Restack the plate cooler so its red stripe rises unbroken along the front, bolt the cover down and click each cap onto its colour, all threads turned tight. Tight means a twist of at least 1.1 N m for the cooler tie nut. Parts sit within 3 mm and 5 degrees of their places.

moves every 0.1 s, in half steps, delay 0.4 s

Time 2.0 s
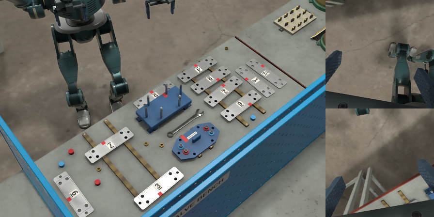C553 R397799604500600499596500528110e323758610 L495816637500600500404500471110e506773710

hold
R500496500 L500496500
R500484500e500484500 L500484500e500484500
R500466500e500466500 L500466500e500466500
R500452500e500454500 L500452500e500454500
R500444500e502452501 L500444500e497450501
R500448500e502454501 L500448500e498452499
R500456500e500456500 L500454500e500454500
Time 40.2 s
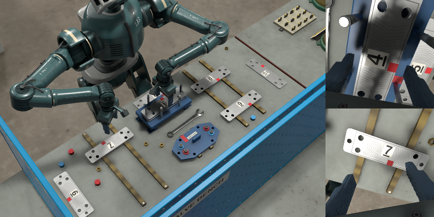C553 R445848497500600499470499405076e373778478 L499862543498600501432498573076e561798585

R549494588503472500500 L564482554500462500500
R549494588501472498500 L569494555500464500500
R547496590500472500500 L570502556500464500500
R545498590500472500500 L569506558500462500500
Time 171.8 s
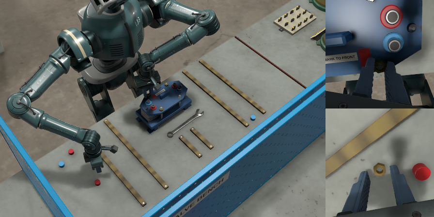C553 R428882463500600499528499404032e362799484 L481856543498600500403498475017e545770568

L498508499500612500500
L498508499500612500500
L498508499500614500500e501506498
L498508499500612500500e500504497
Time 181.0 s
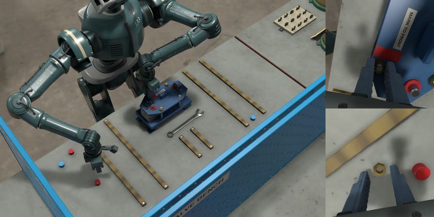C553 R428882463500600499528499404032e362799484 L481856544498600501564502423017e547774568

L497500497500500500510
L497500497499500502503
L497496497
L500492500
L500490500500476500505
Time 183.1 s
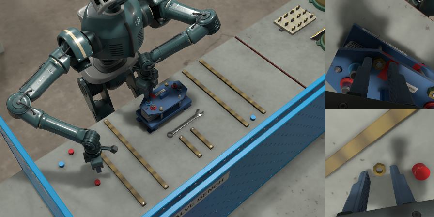C553 R428882463500600499528499404032e362799484 L481855543498600500543501590025e546769569

L500500500500386500500e493484499
L500500500500388500500
L500500500500388500500
L500502500500388500500e493486499
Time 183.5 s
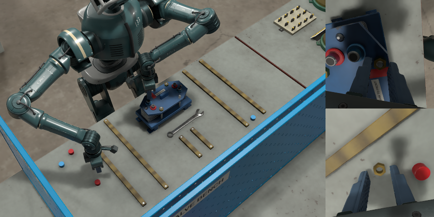C553 R428882463500600499528499404032e362799484 L481855543498600500465499594025e545767569

L501502498499386502500
R500504500 L501502498499386502500e492484501
R500512500 L502504501500388500500
R500518500 L502504501500388500500
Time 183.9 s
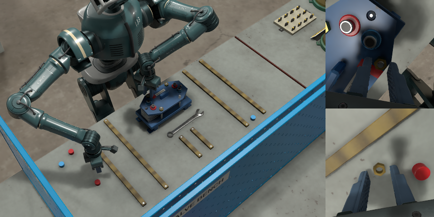C553 R428882463500600499528499404032e362799484 L481855543498600501408498540025e543765568

R500520500 L500504500500386500500e487486497
R500514500 L500504500500412500500
L500502500500454500500
R500502500
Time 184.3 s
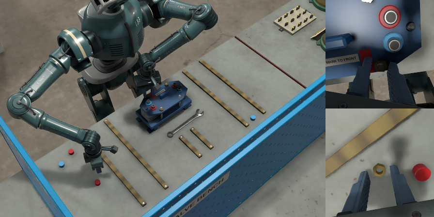C553 R428883463500600499528499404032e363799484 L481855543498600500408498461025e542762568

hold
R500500500500500500469 L500500500500500500475
hold
hold
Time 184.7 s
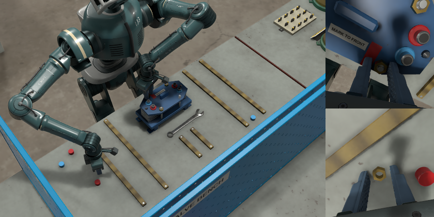C553 R428886463500600499528499404032e363800483 L481856543498600501446499416025e540760568

hold
hold
hold
L500500503500526500500
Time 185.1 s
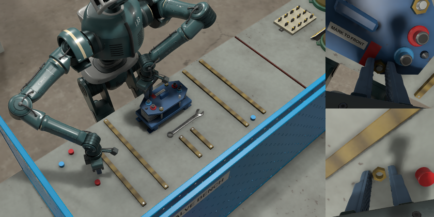C553 R428886463500600499528499404022e363800483 L481856543498600500447499415017e540760568

L500500503500568500500
L500500503501600498500e506510500
L502500504501612498500
L502500504501614498500
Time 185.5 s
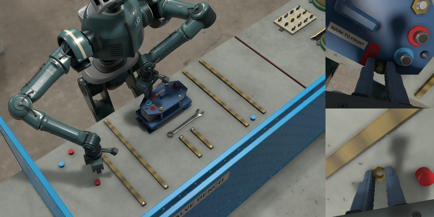C553 R428886463500600499528499404017e363800483 L481856543498600500447499415017e540760568

L502500504501614498500
L503500505501616498500e507512501
L503502505501614498500
L505502504501616498500
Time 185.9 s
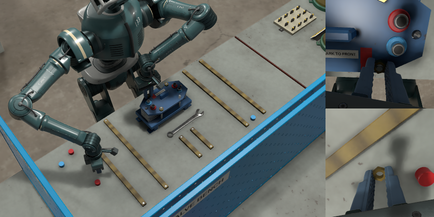C553 R428886463500600499528499404017e363800483 L481856543498600500408498460017e541762568

L505502504501614498500e503506500
L505502504501614498500
L506502502500614497500
L506502502500616497500
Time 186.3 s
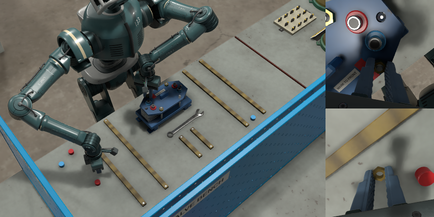C553 R428886463500600499528499404017e363800483 L480856543497600500408497538017e543765568

L506502502500616497500
L507502501500614497500e504506501
L507502501498614499500
L507502501498614499500
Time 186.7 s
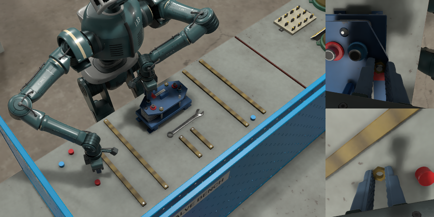C553 R428886463500600499528499404017e363800483 L480856543497600501463498593017e544767568

L506502500498614499500e502504501
L506502500498614499500
L504502498498616499500
L504502498498616499500
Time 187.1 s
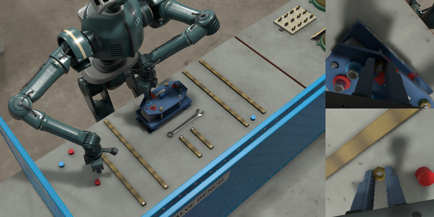C553 R428886463500600499528499404017e363800483 L480856543497600501542501591017e545769568

L504502498498614499500e504504501
L503502497498614499500
L503502497498614499500
L503502497500614500500e500502500
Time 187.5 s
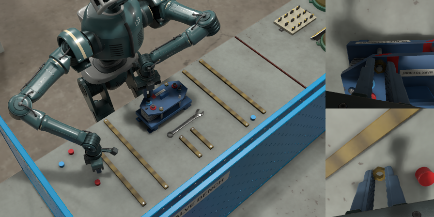C553 R428886463500600499528499404017e363800483 L481856544497600501594502533017e546771568

L501502498500614500500
L500502497500590500500
L500502497500548500500
hold
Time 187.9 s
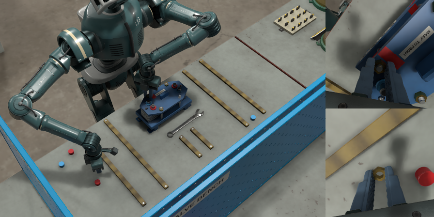C553 R428886463500600499528499404017e363800483 L481856544498600501589502455017e547772568

hold
hold
L498500499500500500510
L498500499500500500503
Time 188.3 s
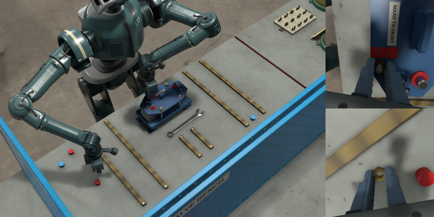C553 R428886463500600499528499404017e363800483 L481856543498600501547502412017e547773568

L500496500
L501492498
L500492500500474500505
L502496501500432500500
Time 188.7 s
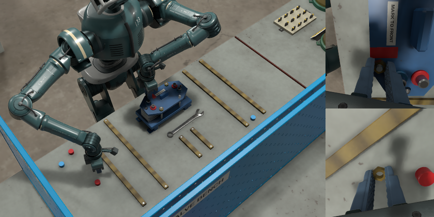C553 R428886463500600499528499404017e363800483 L481856543498600501546502411021e547773568

L502500501500400500500e499490502
L500502500500388500500
L500500500500388500500
L500500500500388500500e497490500
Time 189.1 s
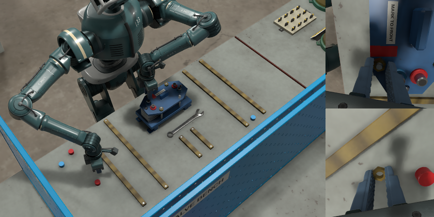C553 R428886463500600499528499404017e363800483 L481855543498600501551502414020e547772569

L500500500500386500500
L500500500498386499500
L500500500498388499500e496490499
L500500500500388500500
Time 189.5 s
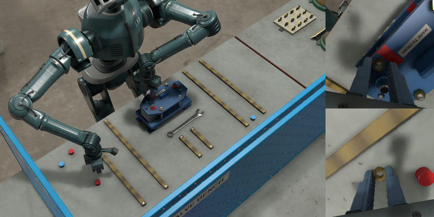C553 R428886463500600499528499404017e363800483 L481855543498600501596502472025e547771569

L500500500500386500500e497488500
L500500500500386500500
L500500500500386500500e493486499
L500500500500388500500
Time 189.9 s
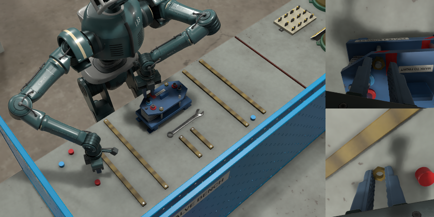C553 R428886463500600499528499404017e363800483 L481855543498600500587502550025e546769569

L500500500500388500500e493486499
L500500500500388500500
L500500500500386500500e493486499
L500500500500386500500
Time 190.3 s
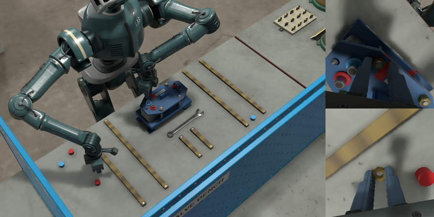C553 R428886463500600499528499404017e363800483 L481855543498600501524500597025e545767569

L501500498500388500500e492484501
L501500498500388500500
L500500500500386500500
L500502500500388500500e490484499
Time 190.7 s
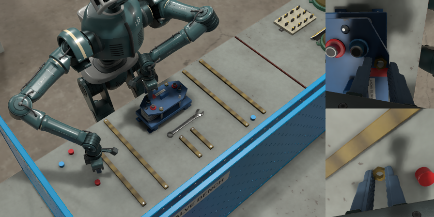C553 R428886463500600499528499404017e363800483 L481855543498600501447498585025e543764568

L502504501500386500500
L500504500500386500500
L500506500500386500500e487484497
L501508498500388500500
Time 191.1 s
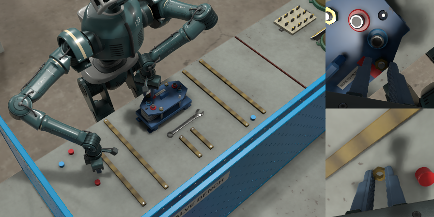C553 R428886463500600499528499404017e363800483 L481855543498600501402498520025e542762568

L501506498500412500500
L500502500498454499500
hold
L500500500
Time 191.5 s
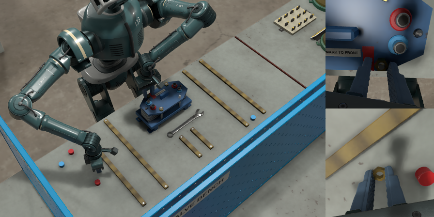C553 R428886463500600499528499404017e363800483 L481855544498600501418499443025e539758568

L501500498500502500475
hold
L502500501
hold
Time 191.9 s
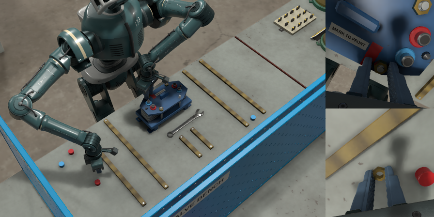C553 R428886463500600499528499404017e363800483 L481856543498600500447499415025e538757568

L502500504502524501500
L502500504502566501500e509508502
L502500504500600500500
L502500504501612498500
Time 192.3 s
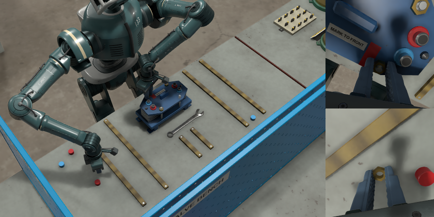C553 R428886463500600499528499404017e363800483 L481856543498600500447499416019e538757568

L503500505501614498500
L505500504501614498500e512514502
L505500504501616498500
L506500502501614498500
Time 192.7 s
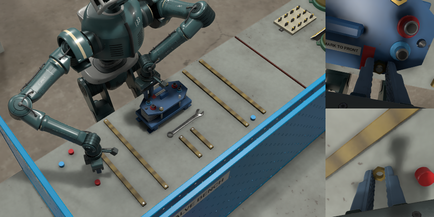C553 R428886462500600499528499404017e363800483 L481856543497600500418498442019e539759568

L506500502501614498500e509512502
L506500502501614498500
L506500502500614497500
L506500502498614499500e506508502
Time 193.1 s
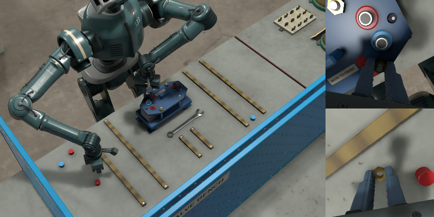C553 R428886463500600499528499404017e363800483 L480856543497600500402497519017e541762568

L506500502500616497500
L507500501500614497500
L507500501500614497500e506508502
L507500501500614497500
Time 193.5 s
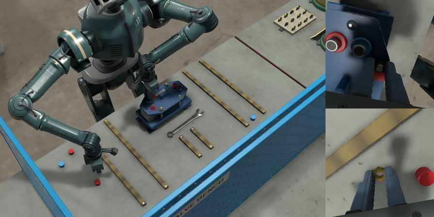C553 R428886463500600499528499404017e363800483 L480856543497600501445498583017e543765568

L507500501500616497500
L507500501498614499500e502506501
L506500500498614499500
L506500500498614499500
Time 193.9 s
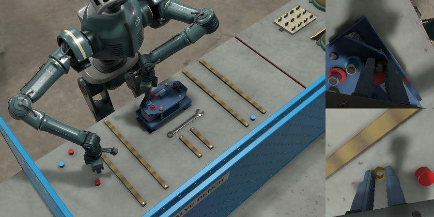C553 R428886463500600499528499404017e363800483 L480856543497600501522500598017e544767568

L506500500498616499500
L506500500498614499500e502502501
L506500500498614499500
L504500498498616499500
